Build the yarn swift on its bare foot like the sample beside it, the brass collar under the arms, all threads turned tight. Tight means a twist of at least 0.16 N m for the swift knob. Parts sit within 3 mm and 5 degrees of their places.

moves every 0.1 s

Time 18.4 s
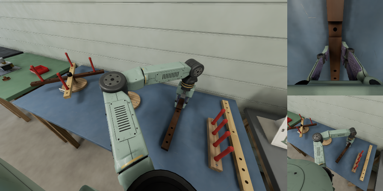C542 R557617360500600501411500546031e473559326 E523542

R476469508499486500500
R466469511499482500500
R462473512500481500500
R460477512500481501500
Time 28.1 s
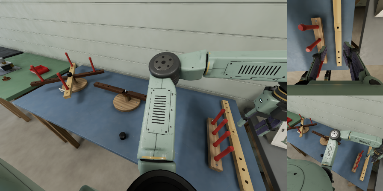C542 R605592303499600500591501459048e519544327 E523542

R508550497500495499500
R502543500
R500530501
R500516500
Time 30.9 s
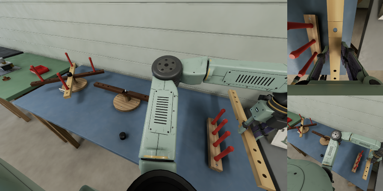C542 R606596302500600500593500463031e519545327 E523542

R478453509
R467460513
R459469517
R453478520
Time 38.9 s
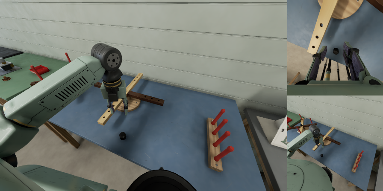C542 R472594325499600500599501511048e420559259 E523542

R506529458499483499500
R505534464500485499500
R504534473499488500500
R502528485499493500500
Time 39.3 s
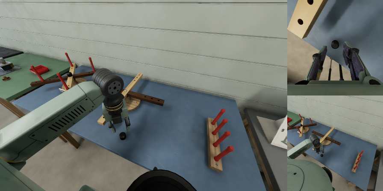C542 R474607311500600500595500531048e417564244 E523542

R501519494499497500500
hold
R500502500
hold
R500500500
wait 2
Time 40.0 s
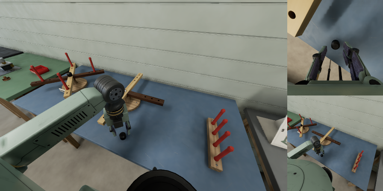C542 R474610311500600500595500532048e417566243 E523542

R501510500
R501520500
R501525499
R500522499500499500474e498522501
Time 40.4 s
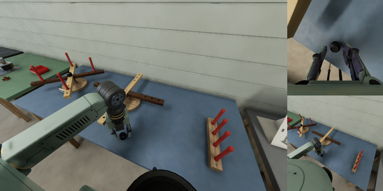C542 R474615311500600499595500532048e417569243 E523542

R500514500e498520502
R500506501
hold
hold
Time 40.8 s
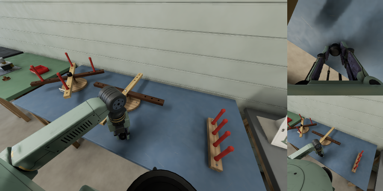C542 R474620311500600500595500533030e416574243 E523542

hold
hold
R500500500500500500492
hold
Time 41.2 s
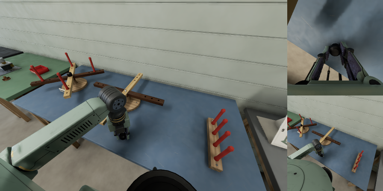C542 R474620311500600500595500533029e416574243 E523542

hold
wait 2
R500489499e501486497
R500477501e502475498
R500464508501496500500e505463503
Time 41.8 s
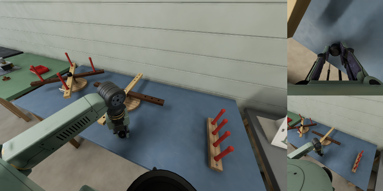C542 R474614311500600500594500533029e417569243 E523542

R500458518500491499500e506464513
R499460532500486500500
R499466544500483500500
R499474551500481500500
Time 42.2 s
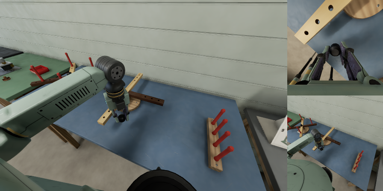C542 R474599325500600499586500552029e420555252 E523542

R498478553501481500500
R497482555501480500500
R498485556501480500500e515492545
R498489556501480501500e516496545
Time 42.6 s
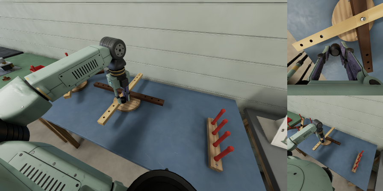C542 R473591348501600499568500573029e426548270 E523542

R498492555501480501500
R498495553501480501500
R498500549501481501500
R498507535501485501500
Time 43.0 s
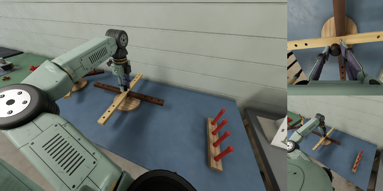C542 R473590368500600499546501589029e434545287 E523542

R498510522501490500500
R499509510501495500500
R499504503
hold
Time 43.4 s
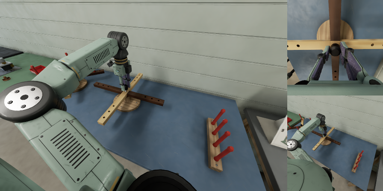C542 R473593372500600500539500592029e436546291 E523542

hold
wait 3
R500501500
R500502500
R500503500
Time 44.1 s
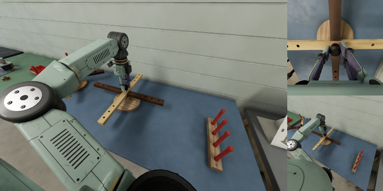C542 R473593372500600500540500592029e436547291 E523542

R500504500
R499505500
R499505500
R500505500
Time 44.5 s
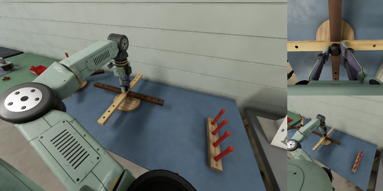C542 R472595372500600500540500592029e436547291 E523542

R500505500
R500504500
hold
hold
hold
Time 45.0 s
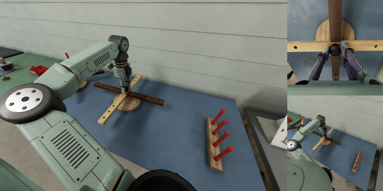C542 R473596372500600499540501592029e436548291 E523542

R500501500501522500506
R500501500501545500500
R500501500500557500500
R500501500500558500500
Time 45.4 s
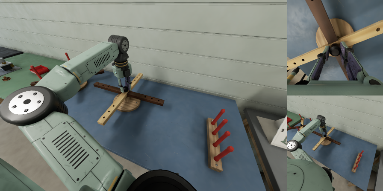C542 R473596372500600500579500561030e435551292 E523542

R500501500500558500500
R500501500500558500500
R500501500500557500500e499505501
R500501500500558500500e500499499
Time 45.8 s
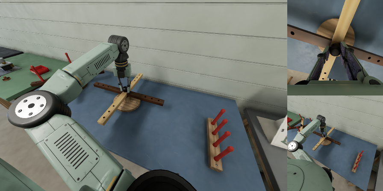C542 R472596372500600500599500484030e434555293 E523542

R500501500500558500500
R500501500500558500500
R500501500500558500500e500499500
R500501499500559500500
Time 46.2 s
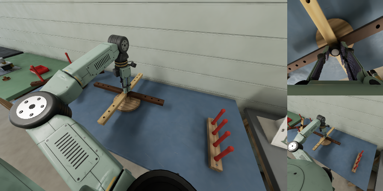C542 R473596372500600500555500417030e434555293 E523542

R500501499500558500500
R500501499499558500500e500504502
R500501499499558500500e501494498
R500501499500558500500
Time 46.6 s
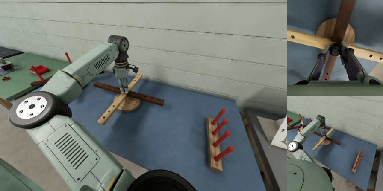C542 R473596372500600500477500403030e434555293 E523542

R499501499500558501500
R499501499500558501500e501497500
R499501499500557501500
R499501500499558501500e500501500
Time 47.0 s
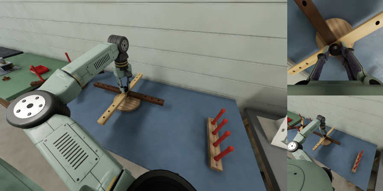C542 R473596372500600501412501452030e434555293 E523542

R499501500499557501500
R499501500500554501500
R499501500500534501500
R499501500500514501500
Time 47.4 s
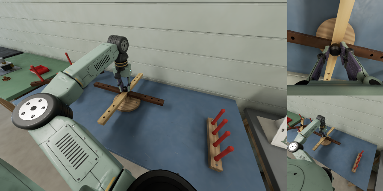C542 R473596372501600500402501519030e434558294 E523542

hold
hold
R499501500500477501512
R499501500500455501500
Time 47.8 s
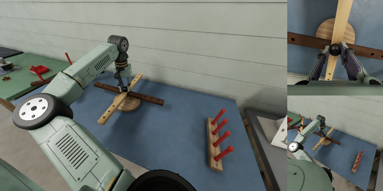C542 R473596372501600500401501512031e434557294 E523542

R499500500500443501500
R500499500500443500500
R501500500500444500500
R501500500500444500500
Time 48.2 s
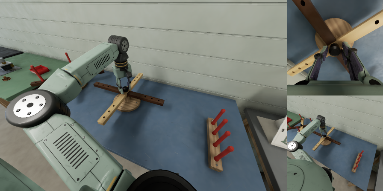C542 R472596372500600500423500436042e434553292 E523542

R500499500500444500500
R500500500500443500500
R500500500500444500500e503485495
R500500500501443500500
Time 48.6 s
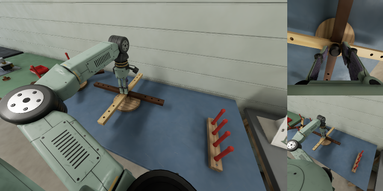C542 R473597372500600499493499400042e436548291 E523542

R500499500501443500500
R500500500500443499500e500500499
R499500500500444499500
R500501500500444500500e501497499
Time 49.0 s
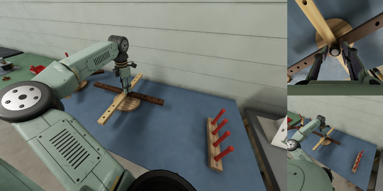C542 R473596372501600500567500425042e436545290 E523542

R500499500500443501500e500500500
R501500500500443500500
R500500500500444500500e498505501
R499500500500443500500
